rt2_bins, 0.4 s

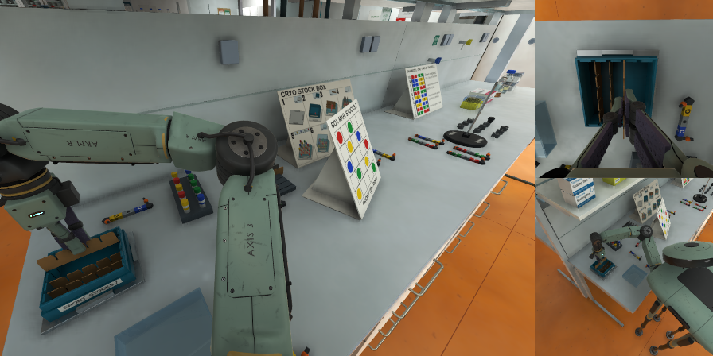R 638 234 90, 0 0 -100, 97 24 0, 1. Base. Camera 238 -32 452, 76 -30 -57, -36 -93 0

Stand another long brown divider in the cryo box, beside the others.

0 129 128 121 130 127 130 255 128 128 128
